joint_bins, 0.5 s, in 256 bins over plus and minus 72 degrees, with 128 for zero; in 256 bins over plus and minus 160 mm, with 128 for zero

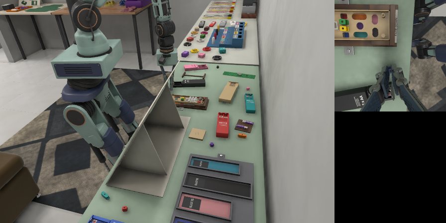R joints -28 39 -12 137 60 9 43, 331 89 29, 0 0 -100, -99 -10 0, 8. Torso joints 417. Base. Camera 472 -951 588, -13 82 -56, 99 11 -6

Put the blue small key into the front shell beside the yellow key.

112 120 111 130 118 139 139 10 128 128 128 128
